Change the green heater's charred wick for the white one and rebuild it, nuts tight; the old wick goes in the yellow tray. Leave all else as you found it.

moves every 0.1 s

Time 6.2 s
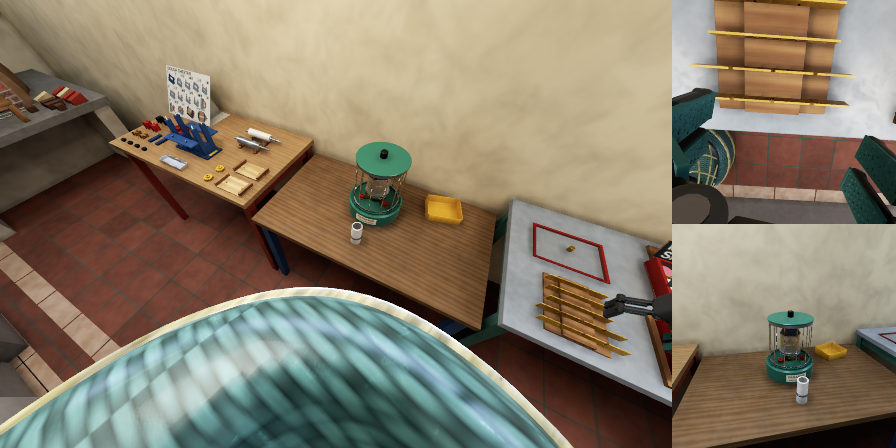C553 R703655284500600500575500433112e663510213

R499499500
B502500504
B507500515
R500500502 B514500529
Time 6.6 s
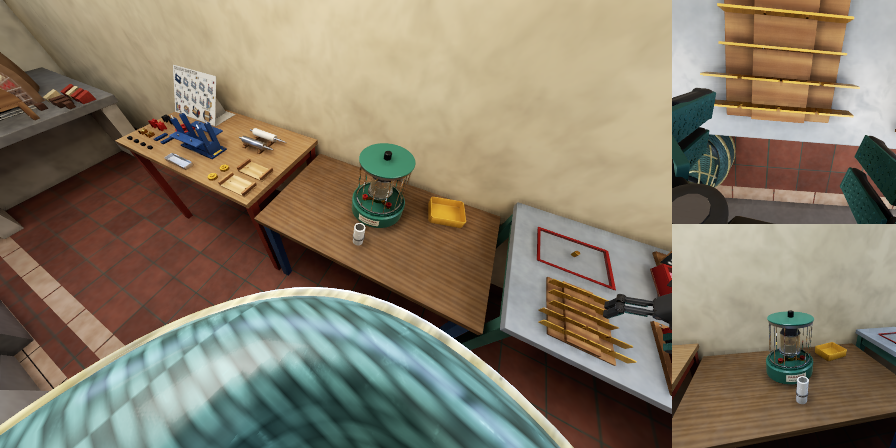C553 R703655285500600501575501433112e663510212

R501501505 B521501543
R500502505 B526501554
B531502563
R499499501 B533502568
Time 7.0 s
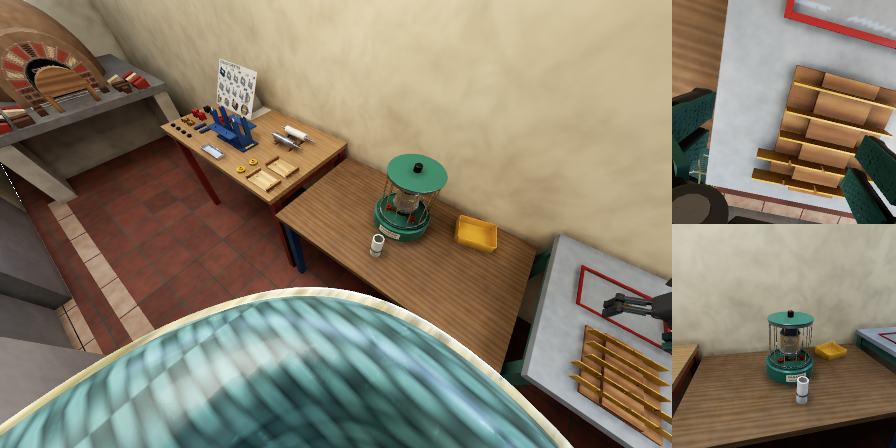C553 R703655285500600501575501434112e662510208

B535502571
R499499501 B535502571
B533502569
B530502563
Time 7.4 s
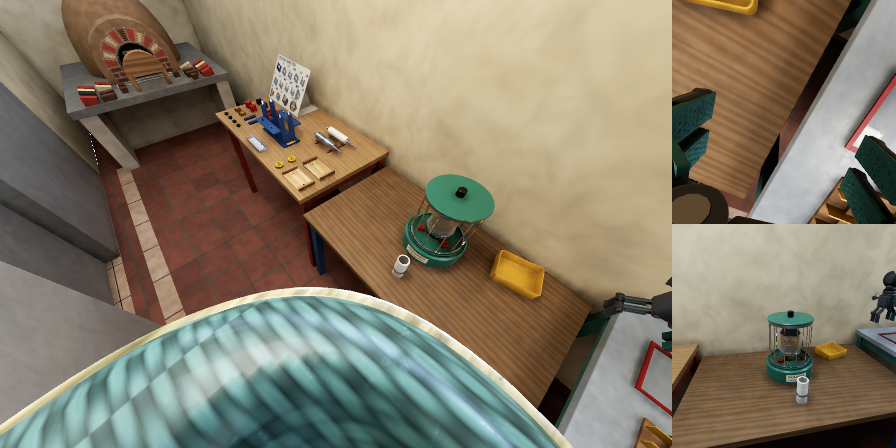C553 R703656285499600500575500434112e661510208

B526502552
B521501540
R499498498 B514501526
R499499497 B506500513
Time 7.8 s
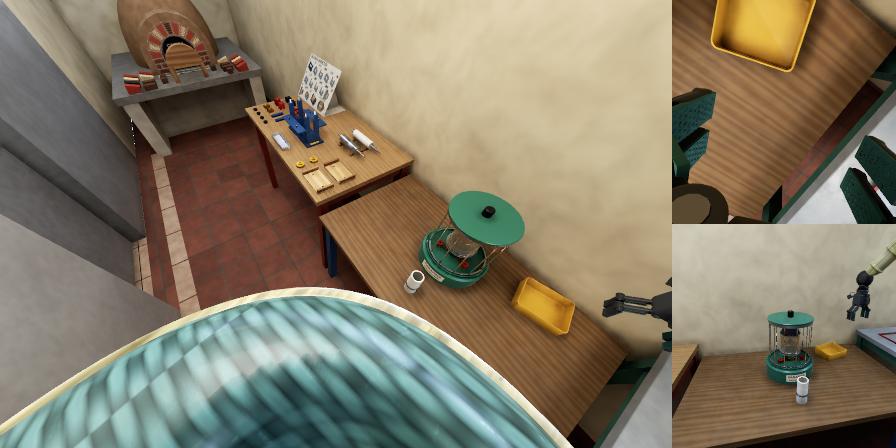C553 R703656285500600500575500434112e663510212

R499499496
hold
hold
hold
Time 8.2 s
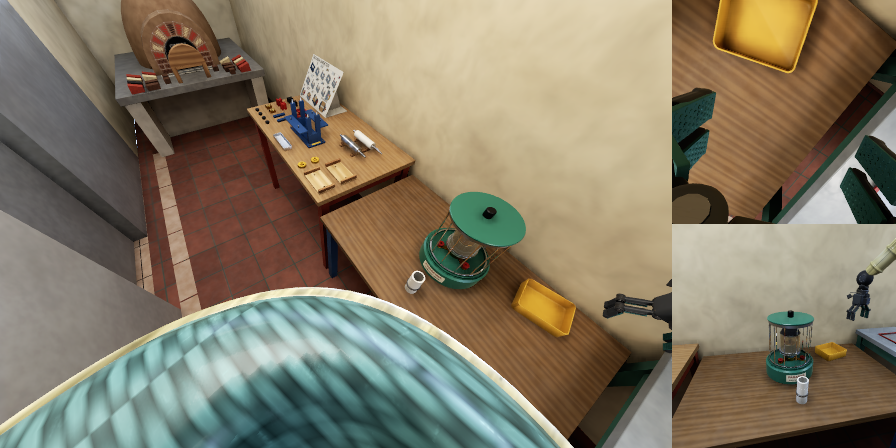C553 R703655285500600500575500434112e663510213

R500500501
hold
hold
R499499500
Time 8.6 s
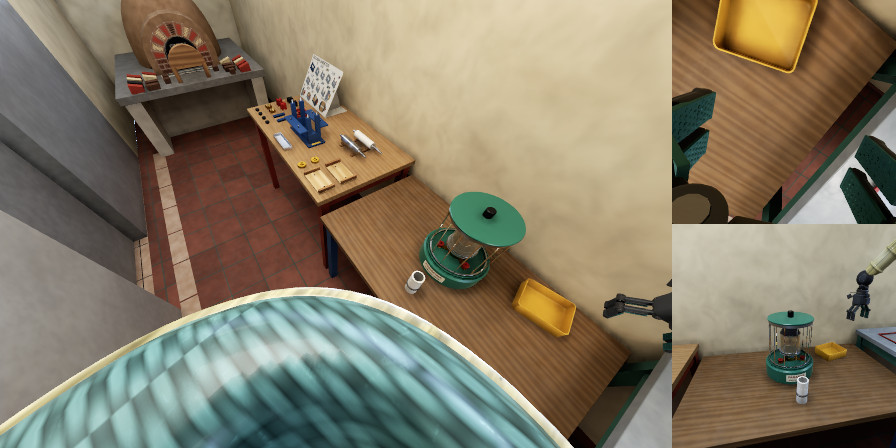C553 R703655285500600500575500434112e663510214

hold
hold
R499492500
R499483501
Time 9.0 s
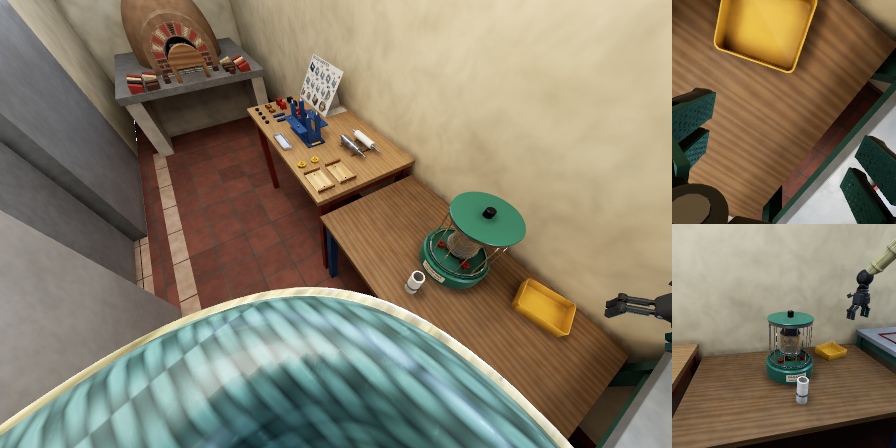C553 R703653285500600500575501434112e663509213

R497472504
R493464506500500500492
R489459512500499500500e488478494
R485460518499499500484e487479499
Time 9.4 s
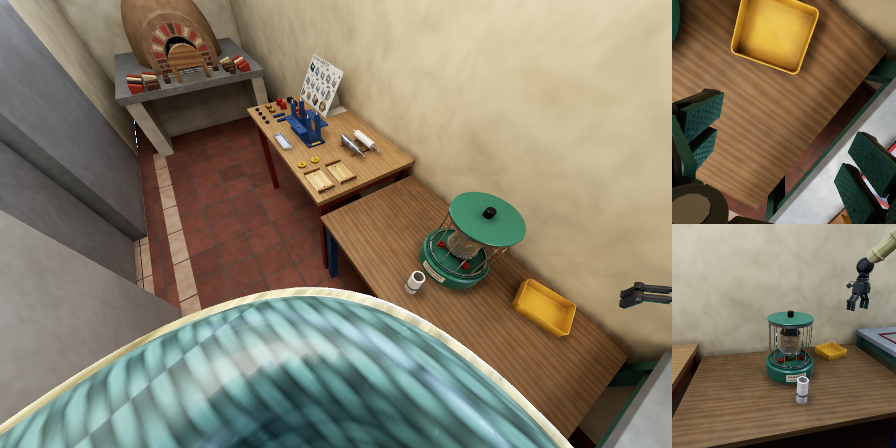C553 R700637289500600501575501434101e659500210

R481464524499499500500e486480506
R477469529500498500491e486482512
R474472531e486484515
R473474532500498500491e487486517
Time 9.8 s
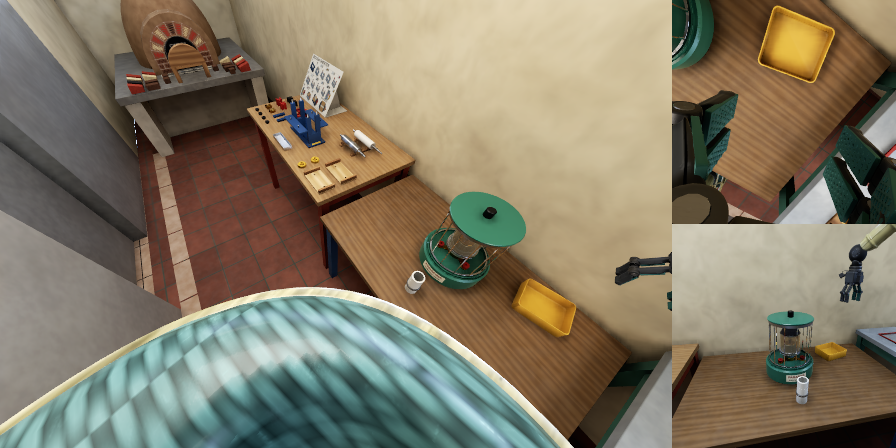C553 R689624301500600500577500436083e652492214

R473475532e487487518
R473475532500499501491
R474475533500498501500
R474476532500498500494
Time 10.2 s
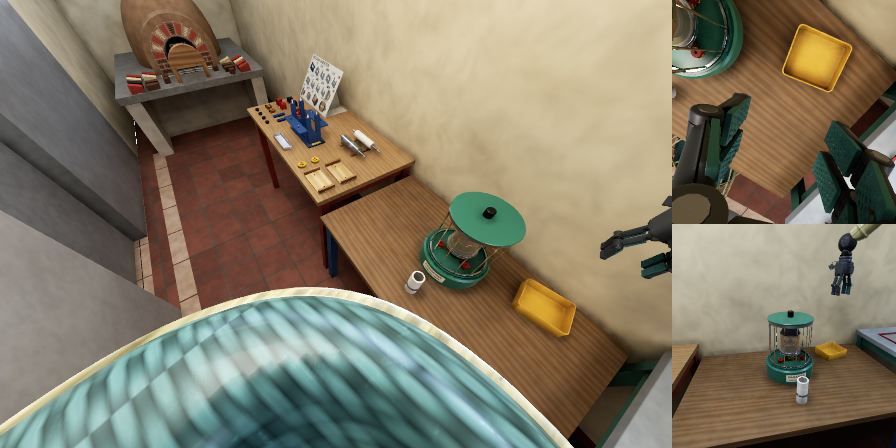C553 R678613315500600500578500438065e646486223

R475477530500498500500e487490517
R477479527500499500497e489493514
R482484521500499500500
R488489514
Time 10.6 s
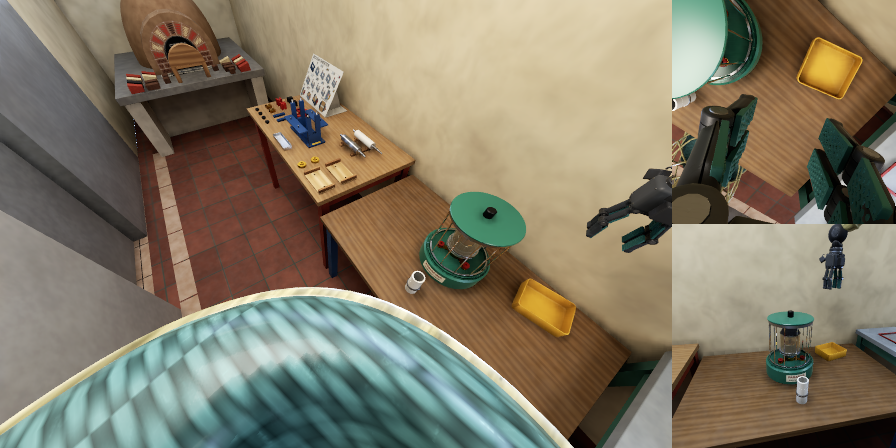C553 R669605326501600500580499439058e640482229

R494494508
hold
R500500500
hold
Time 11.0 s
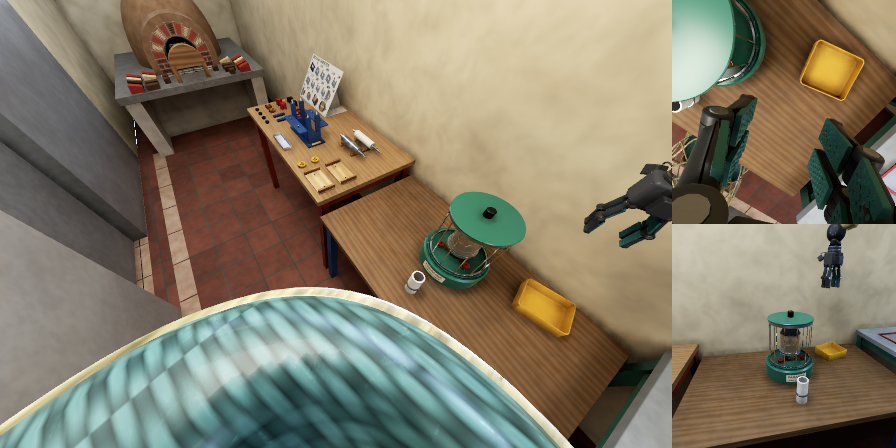C553 R669604327500600500580500439058e639481231

hold
R499500501
R497501503500499500500e503503501
R493504506499498500500e505506503
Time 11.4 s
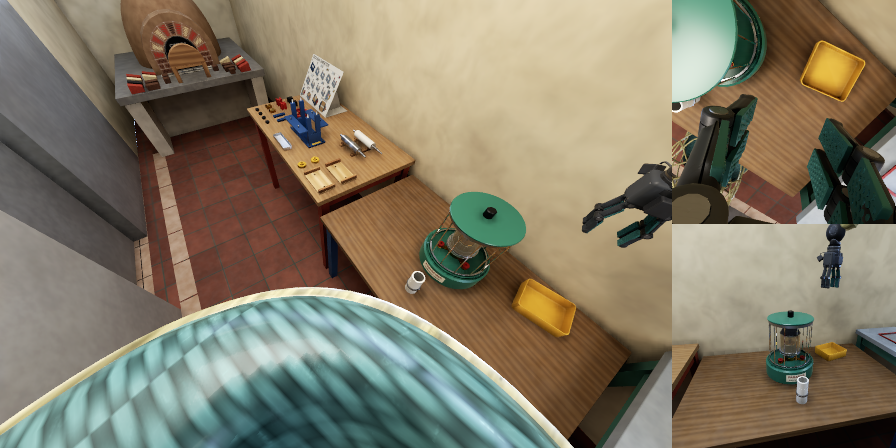C553 R668604328500600500580500440058e640482231

R490506510499498501500e506509506
R487508513498497501500e508512509
R483510516498497501500e510516511
R481511519498497500500e511519512
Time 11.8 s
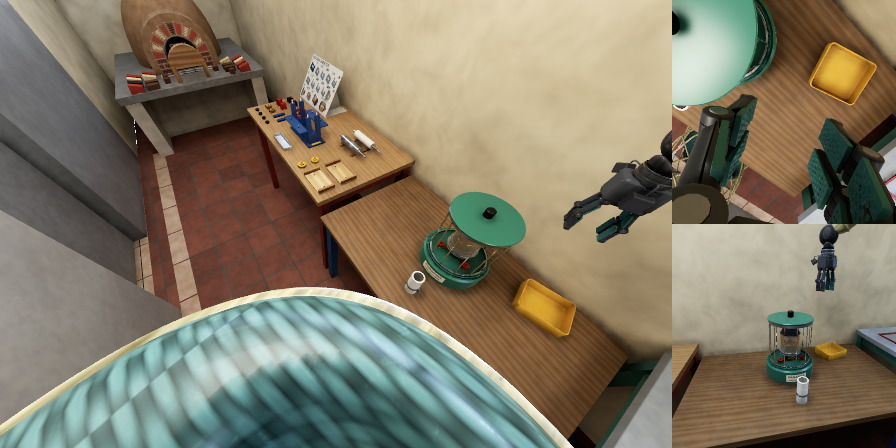C553 R662608334499600497582499443058e643487235

R479512521498496500500e512522514
R478512523499496501500e513524514
R476512524499496501500e513526514
R475511524499496500500e514529515
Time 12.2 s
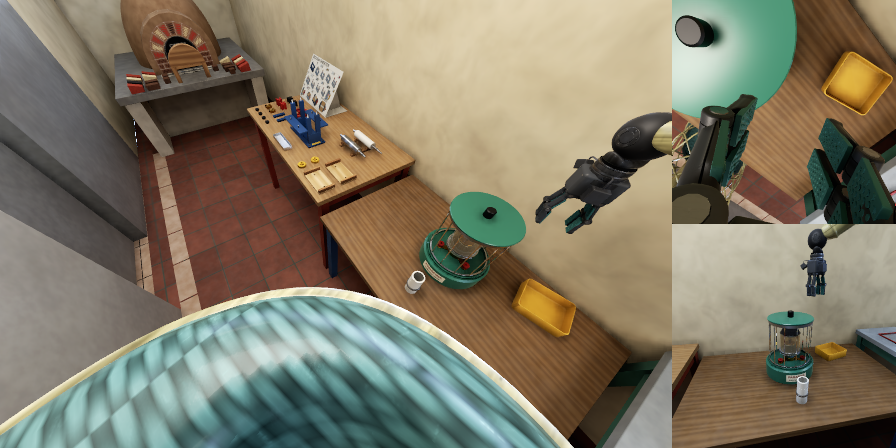C553 R652613344499600494586498449058e648498241

R476510525500497500500e514531514
R477509524501498500500e514533513
R478508523501498500500e513534513
R480506522e513534511
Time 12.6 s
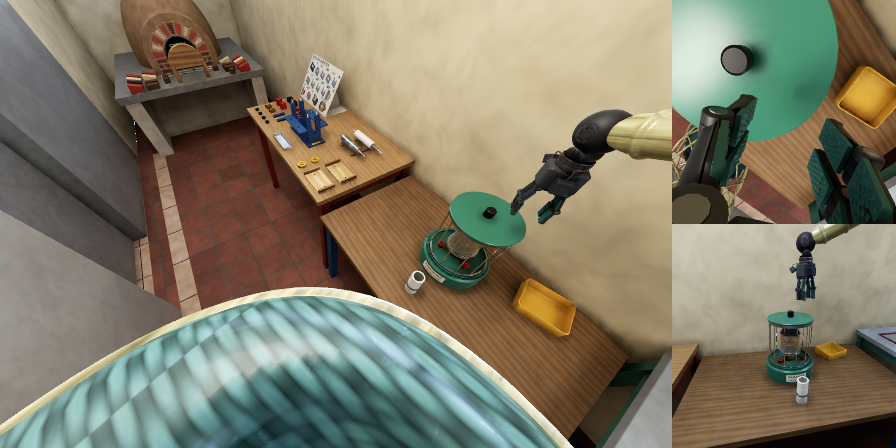C553 R642617355500600494588497452058e654511248

R482505522501500500500e512535511
R485505520502501500500e510533511
R488504518502501500500e509531507
R490502516502501500500e508529506
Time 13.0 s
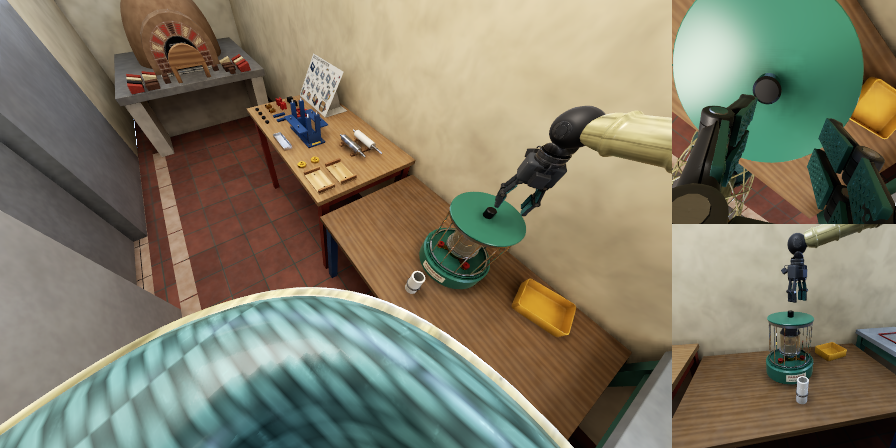C553 R636618363500600496587498451058e658526253

R492501513502502500500e508528504
R495500511502503500500e507525503
R497501510502502500500e505522503
R497500508502502500500e504518502
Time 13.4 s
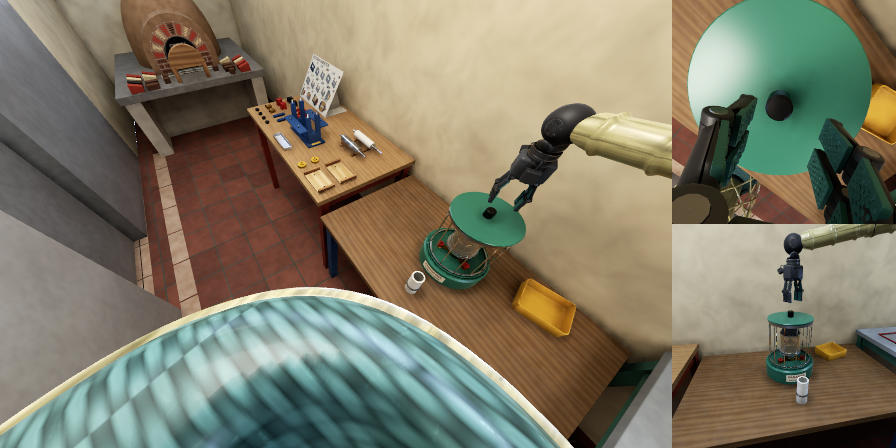C553 R635619368500600499585499448058e661537255

R497500506e503514501
R499500504501501500500e502509501
Re501504500
hold
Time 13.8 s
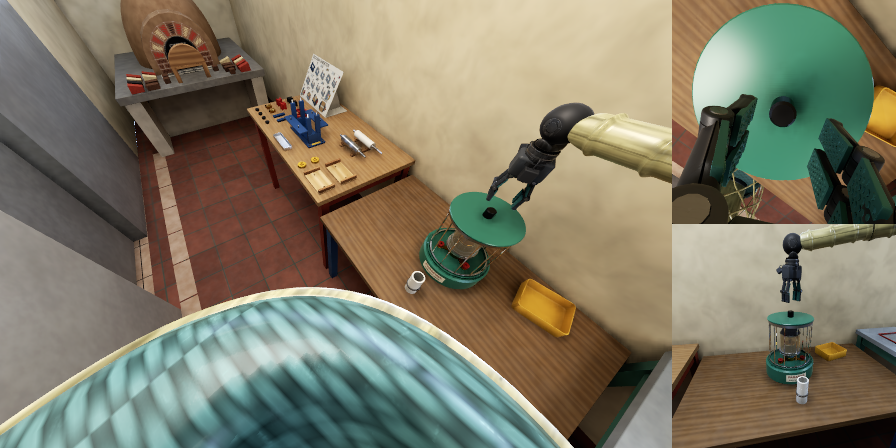C553 R634619369500600500584500446058e662541255

hold
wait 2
R499508500500501500495
R498516501500501500494
R498524501e501513503
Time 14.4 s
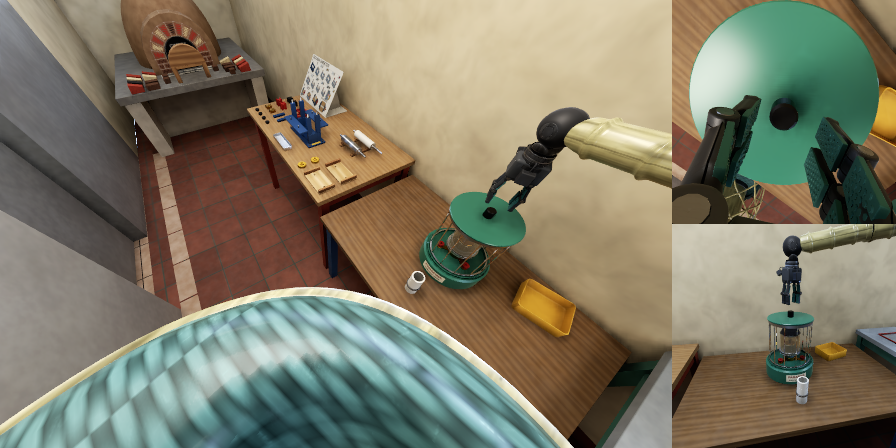C553 R634622370500600500584500446052e662543256

R500527501e502516502
R500528500e501513503
R500525499e501511502
R499518500e501510501
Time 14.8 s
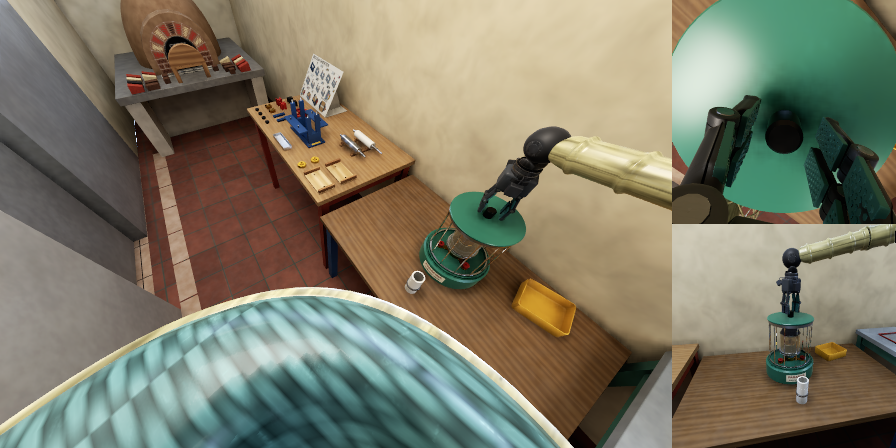C553 R634634370500600500584500446052e662548257

R499513500e501509501
R500507500e500503501
hold
hold
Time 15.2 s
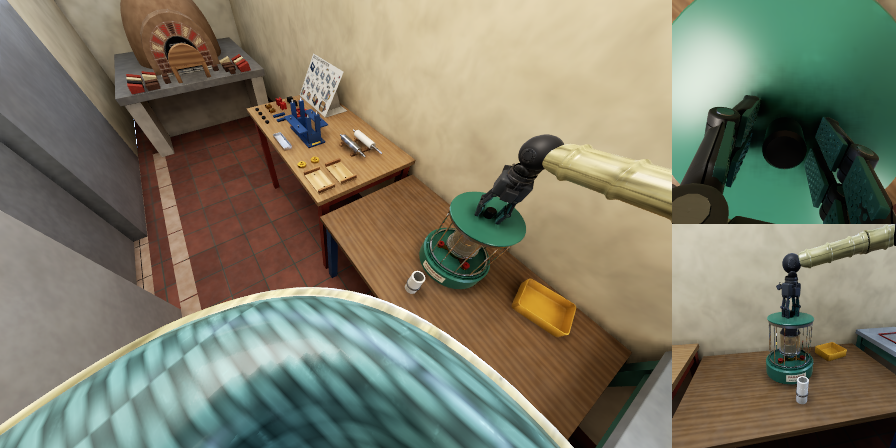C553 R634638370500600500584500446052e662550258

R499499500500500500468
hold
hold
hold
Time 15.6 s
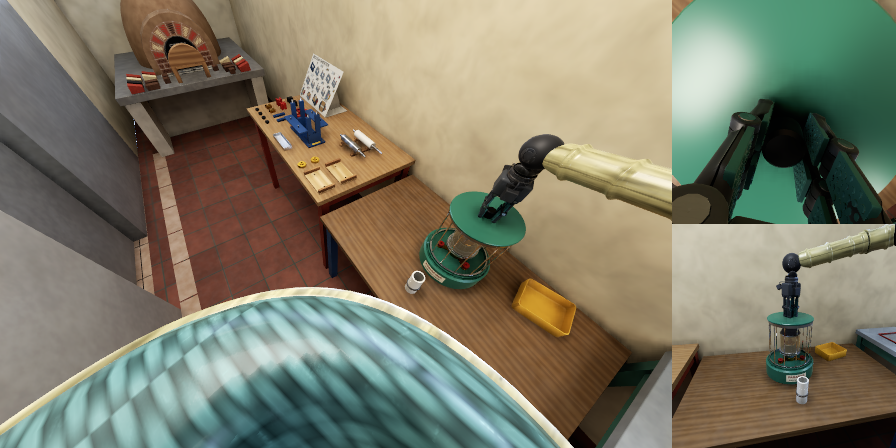C553 R634638370500600500584500446030e662550258

hold
hold
R500489500
R500477499e500489497
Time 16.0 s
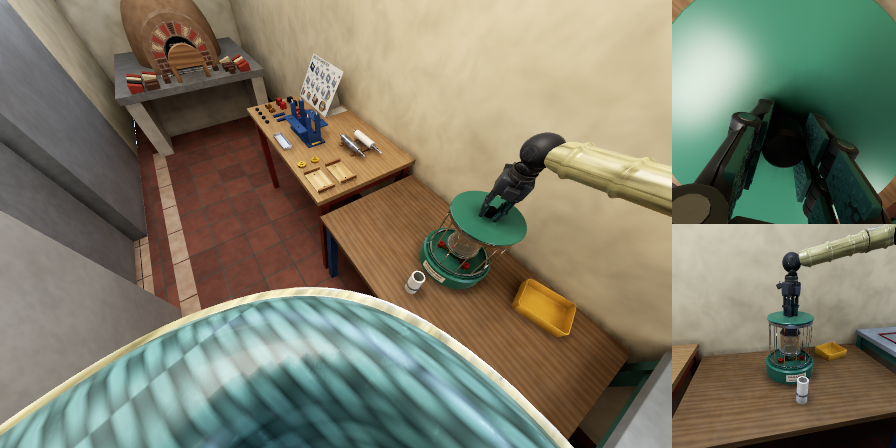C553 R634635370500600500584500446030e662549257

R501462496e502483490
R501455489e503479486
R505460474e509480472
R509476460e514486461
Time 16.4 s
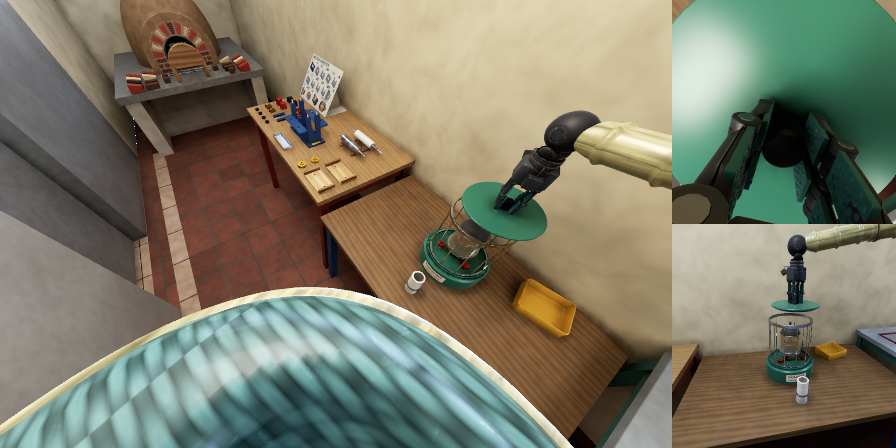C553 R636619361500600500584500446030e665542250

R512493451500500500500e517494454
R513506449e517501452
R513513449e516505451
R511514450e513506453
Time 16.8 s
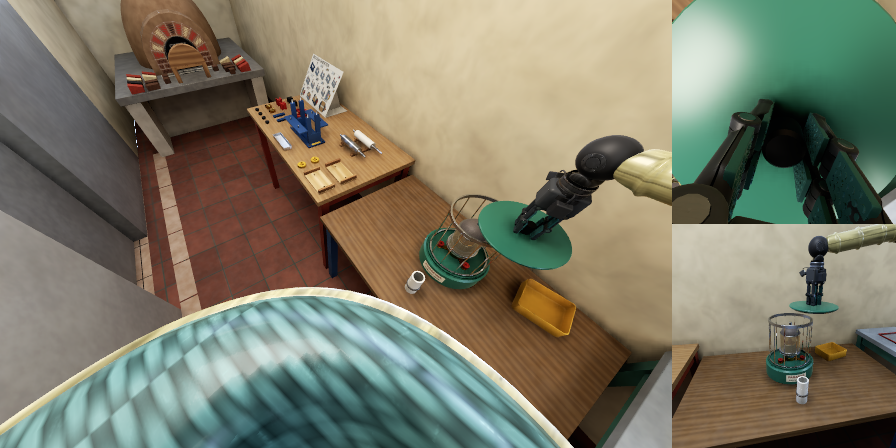C553 R641623340500600501584500446030e671541229

R511514449e511507453
R512514449e510509451
R512514449e508510450
R512515449
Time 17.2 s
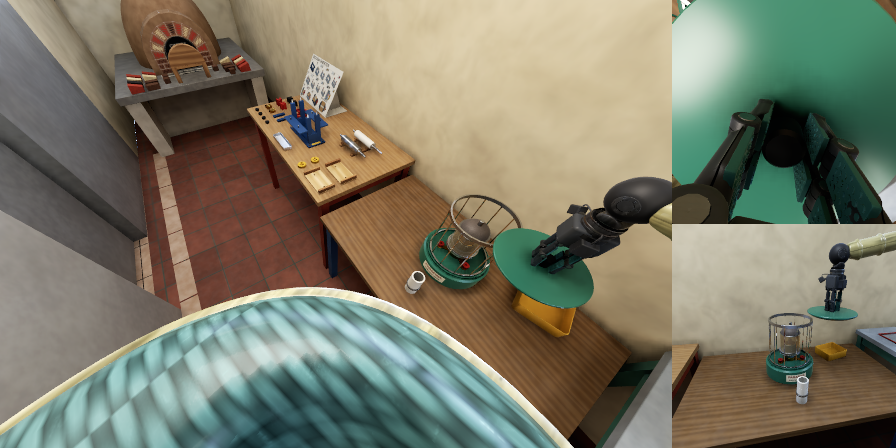C553 R646630317500600501584500446030e676545207

R511514450
R511514451e501511450
R510518452e500516450
R511523454
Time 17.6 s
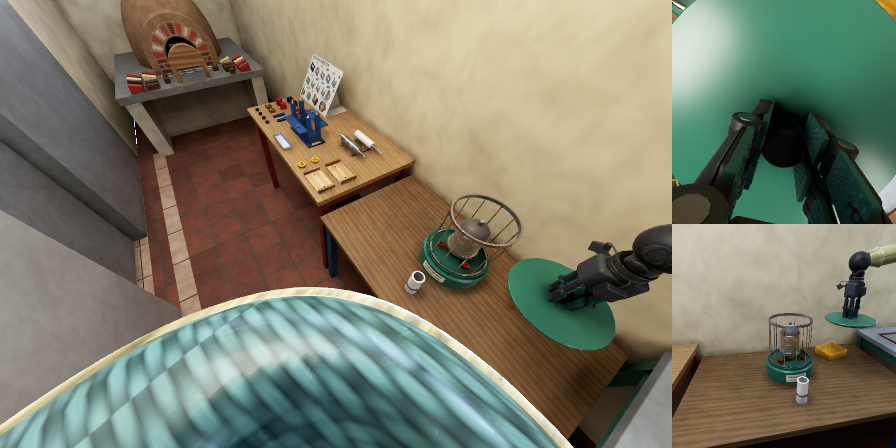C553 R651638296500600501584500446030e677551185

R510529458
R508535463
R506541471e497520477
R504545478e499519485
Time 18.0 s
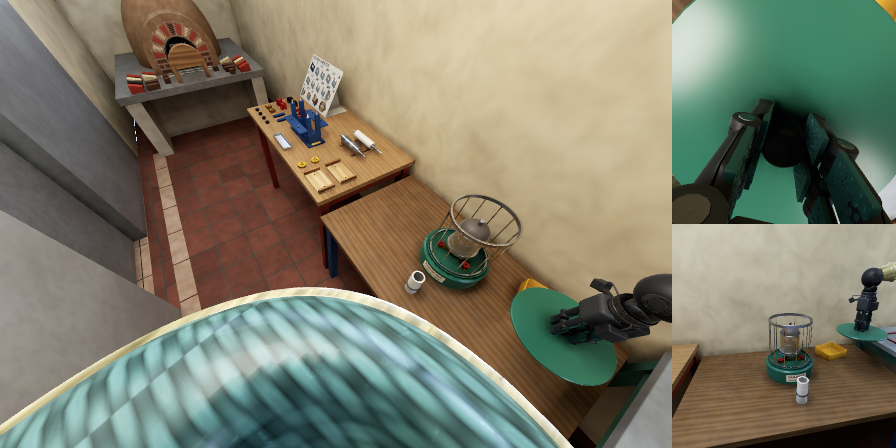C553 R655655281500600500584500446030e675557171

R503549485e500520497
R501550492
R499551497
R499549500e504517516
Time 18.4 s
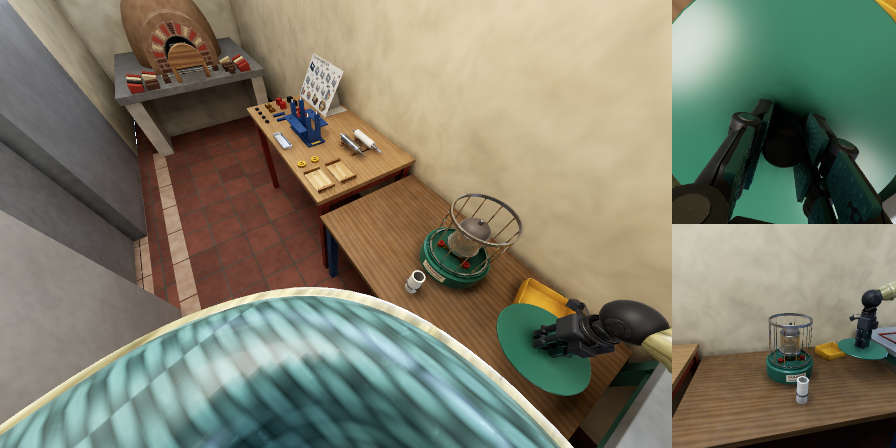C553 R656678278500600500584500446030e676565172

R499551500e503520517
R499552500e503520518
R499552501e502523521
R499549501e501523521
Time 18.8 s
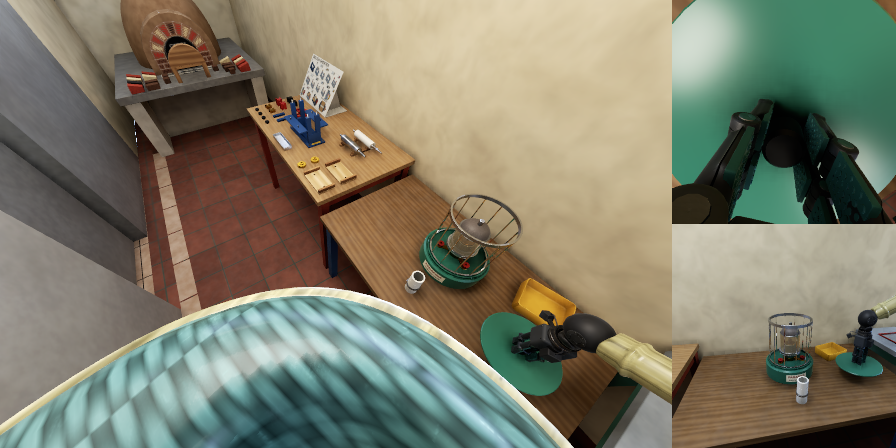C553 R656702278500600500584500446030e677575181

R498542501e501518516
R498533501e500517513
R499522501
R499514500
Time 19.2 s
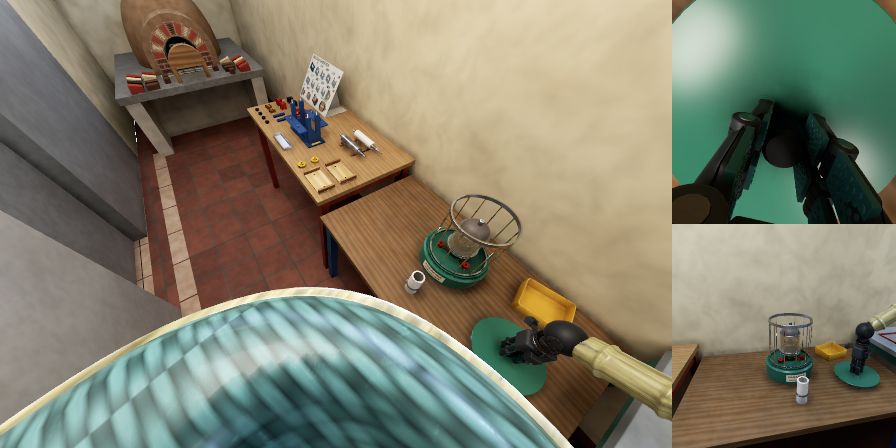C553 R655716277500600500584500446030e677583187

R500506500
hold
hold
R499501500500500500522
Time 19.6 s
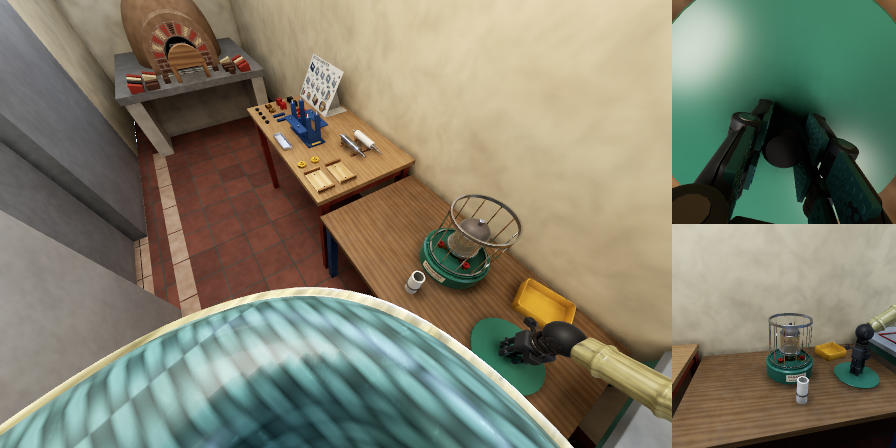C553 R656717278500600500584500446030e677583188

hold
hold
hold
R499494500
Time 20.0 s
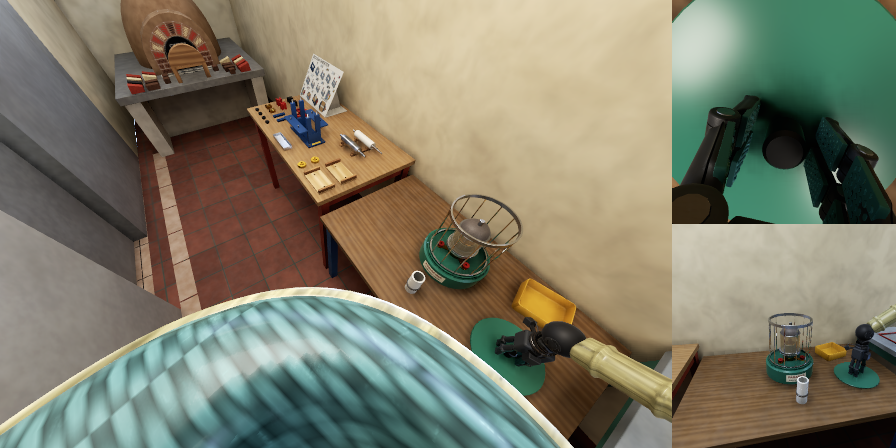C553 R656717277500600500584500446052e677584188

R500485500
R500475501
R500469501
R500466500e499487486
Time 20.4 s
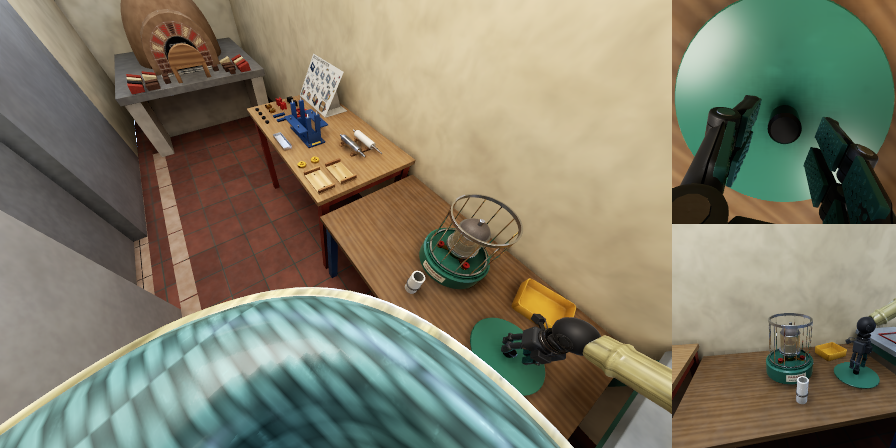C553 R656706278500600500584500446052e678578185

R500465500e499487484
R500462501e499485487
R500457504e499483487
R500452509e500480491
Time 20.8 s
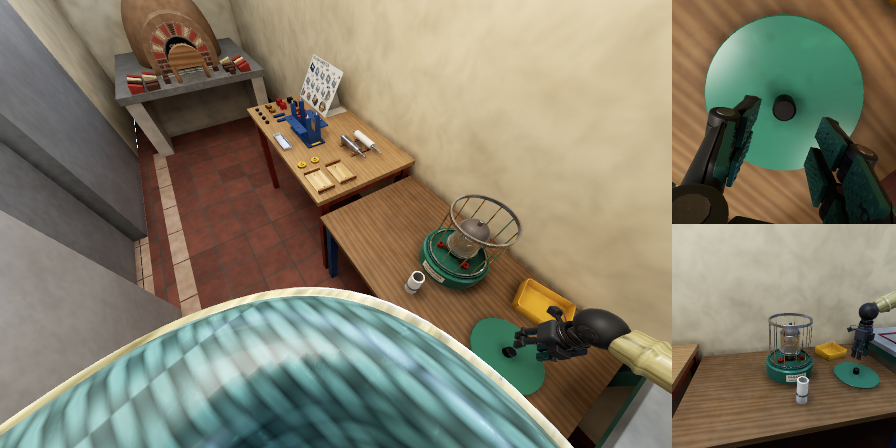C553 R656689279500600500584500446052e677572178

R500452513e500480496
R500453519
R500454525
R500460530500500500497e502484518
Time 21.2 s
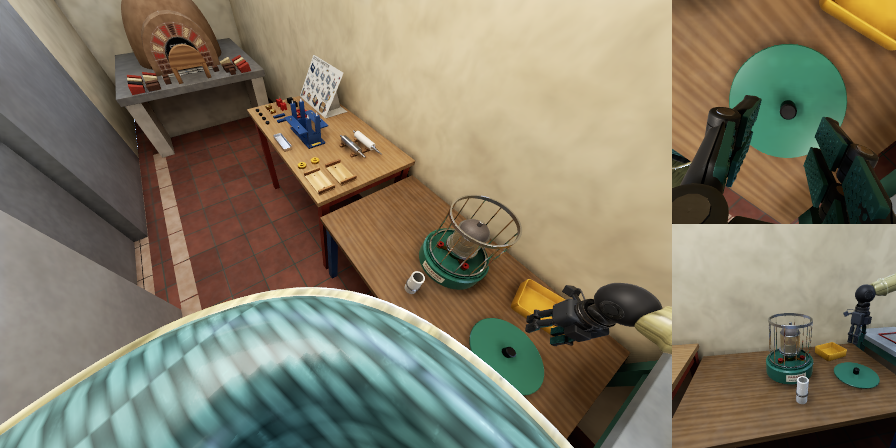C553 R656669288500600500584500446052e677564179

R500462535e502487524
R500466539e502488531
R501470542
R500473544499500500496
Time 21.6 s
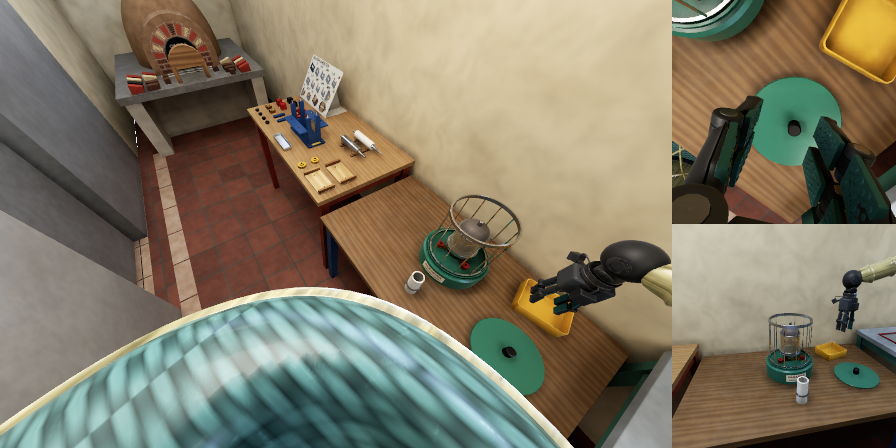C553 R656654305500600500584500446046e678558192

R500474544
R500474545e498490537
R500473545e496491538
R500474544501500500497e495491536
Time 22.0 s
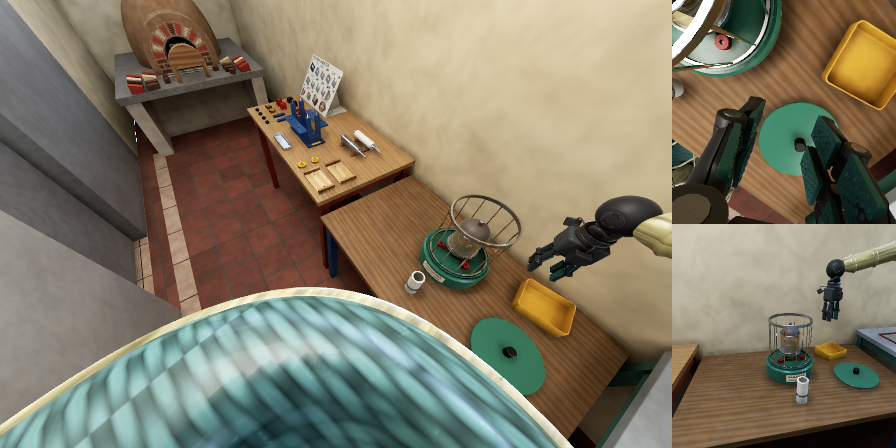C553 R657642325500600500584500446042e677552210

R500474544e494491536
R500475544e492490539
R500474545e490488540
R500478543500500499496e490493537
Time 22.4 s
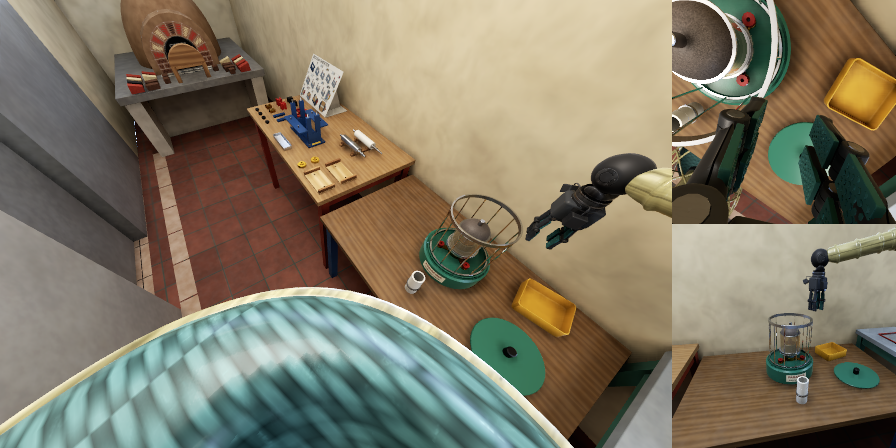C553 R657631344500600500584500446039e673547227

R500486540
R500497530
R500509516
R500512504
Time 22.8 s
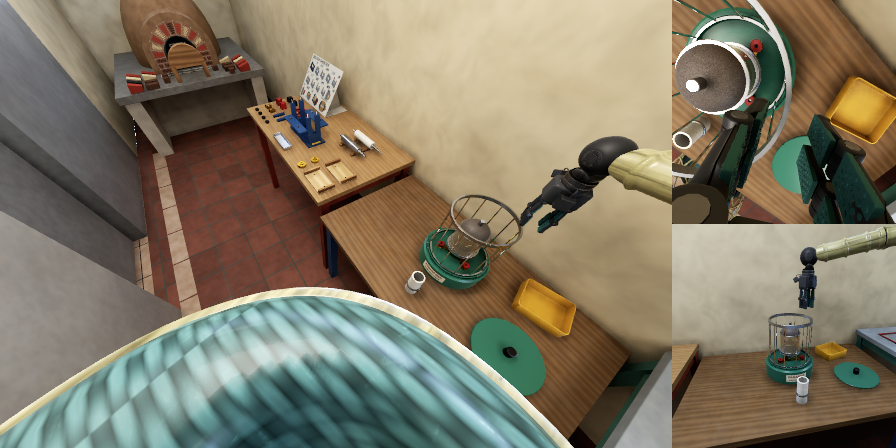C553 R658631355500600499584500446038e670547239

R500507500
hold
hold
hold
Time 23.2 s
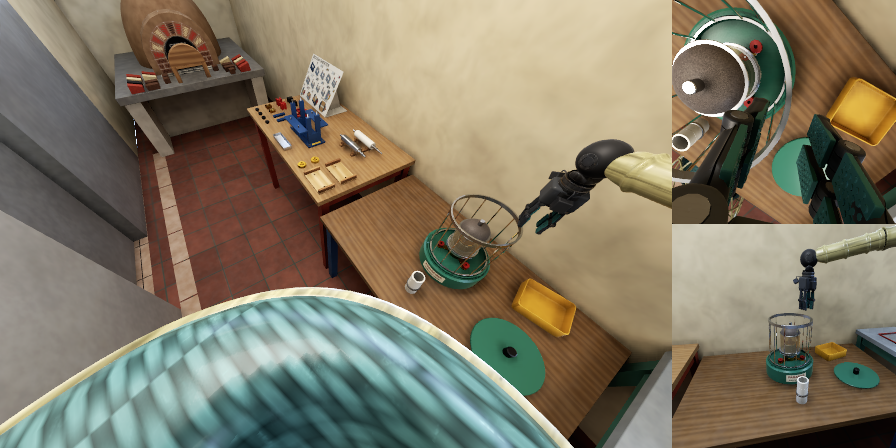C553 R657632355500600500584500446038e670547239

hold
R497500495500505500497
R493502491500510500500e503502492
R493513491500510500495
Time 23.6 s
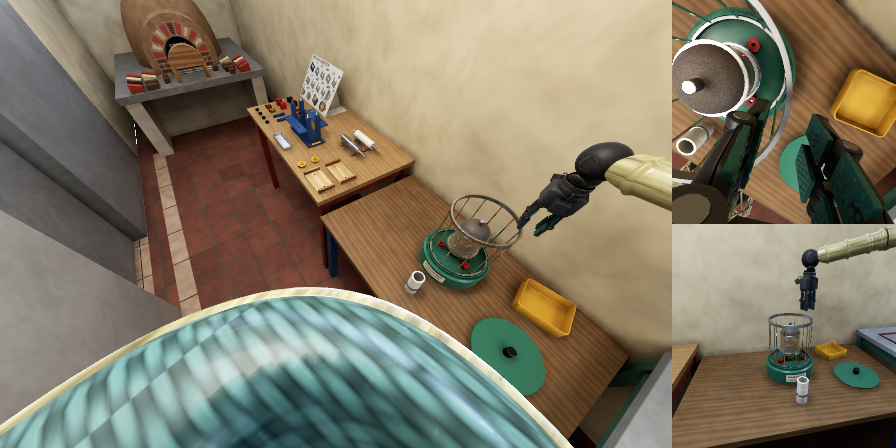C553 R656633352500600500579500438032e671548238

R494525494500508500500
R497531498
R499531499e501516504
R499524500e501515503
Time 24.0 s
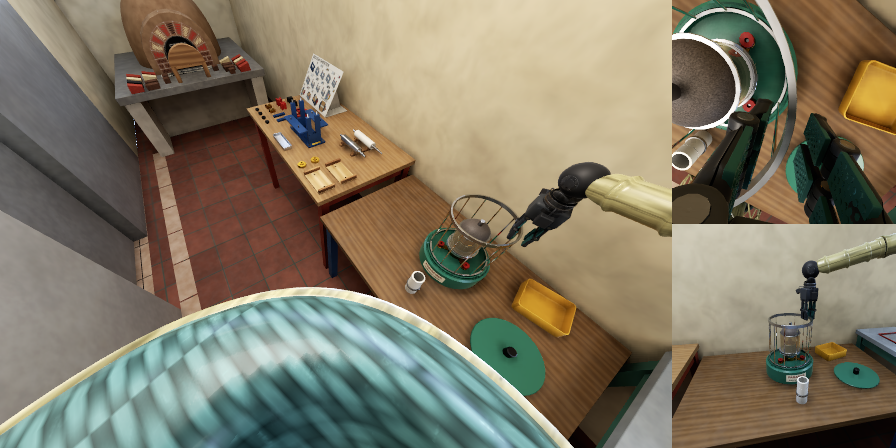C553 R655646351500600500575500434032e671553238

R499517500e501511501
R499508500e500505502
Re500501500
R500499500
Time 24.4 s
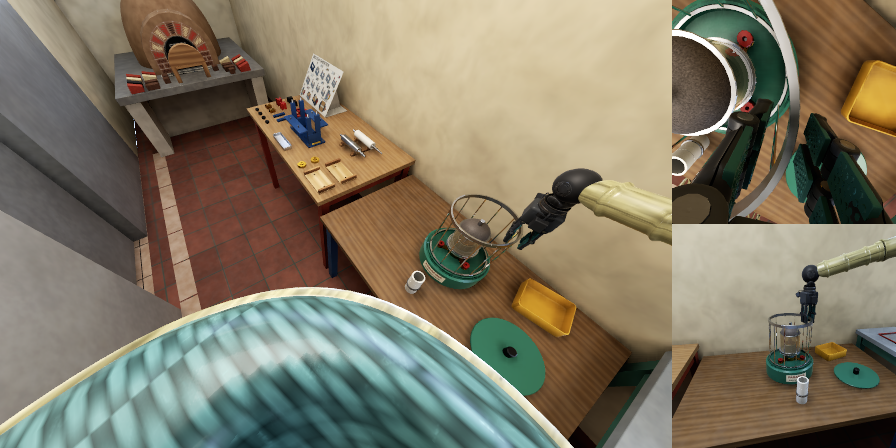C553 R655649351500600500575500434032e671555239

R500499500500500500468
hold
hold
hold
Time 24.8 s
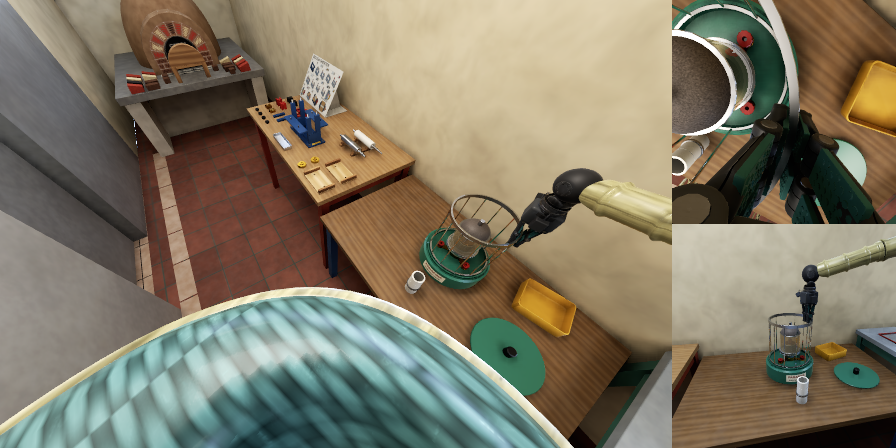C553 R655649351500600500575500434006e671555239

hold
hold
R499492500502501502500
R499483500503501504500
R499475501503500504500
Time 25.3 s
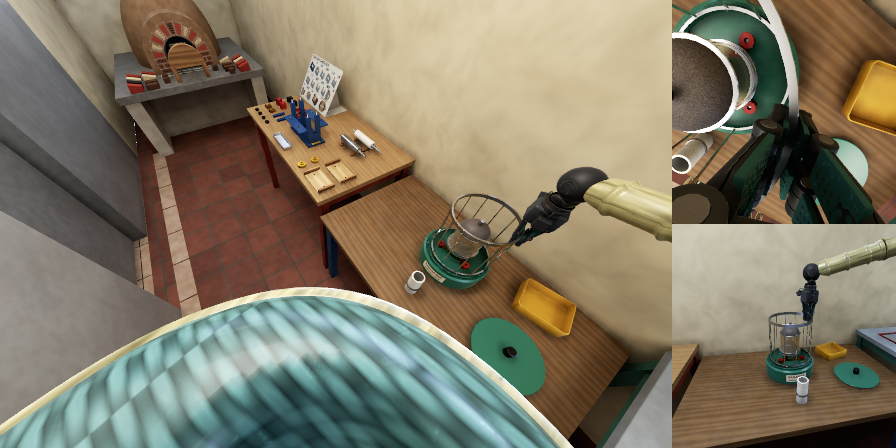C553 R655646351498600501575502434006e671554237

R499469500503500503500e503492488
R499462500e502488488
R500456500e500483491
R499454500e499481492
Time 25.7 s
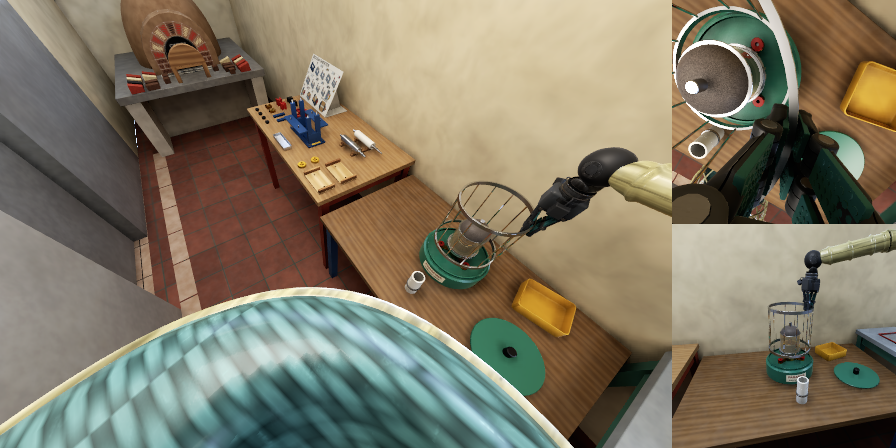C553 R655631351497600503575504434006e672548234

R499454500e499482492
R499454501
R499454501
R499454500e497481495
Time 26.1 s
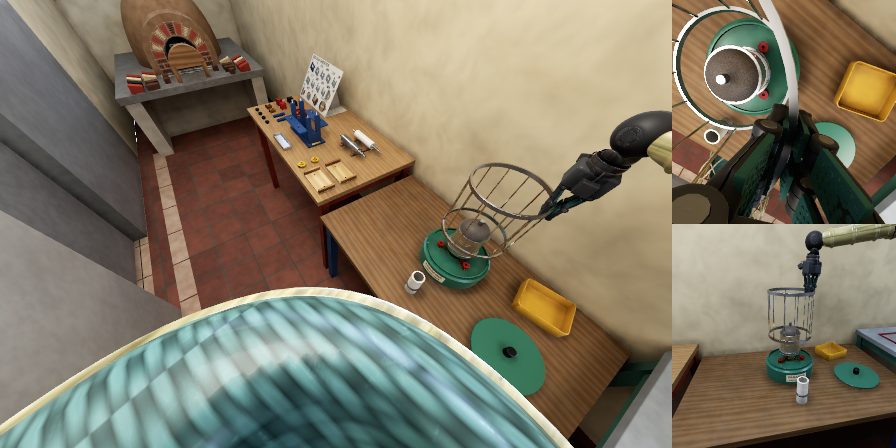C553 R654611351496600503575505434006e670539232

R499454500e498485494
R500454500e497485495
R499454501e496483497
R494452504e494481501
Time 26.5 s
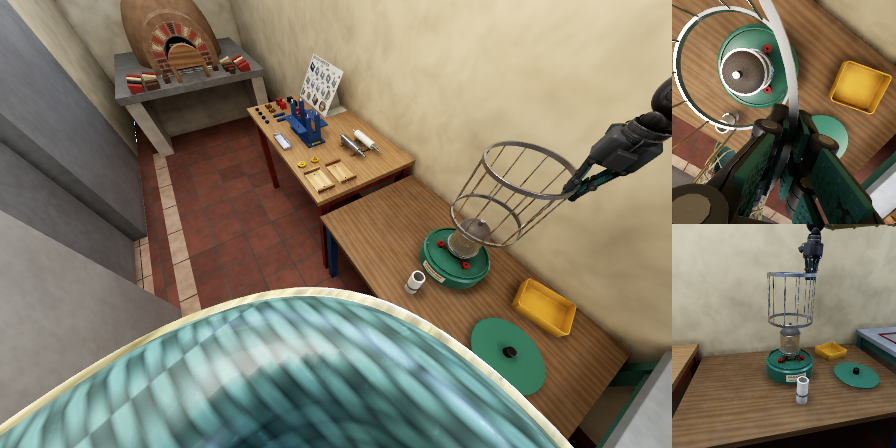C553 R654592351496600503575505434006e668531231

R487452509e492481506
R475470517
R464490525
R460511528e490501529
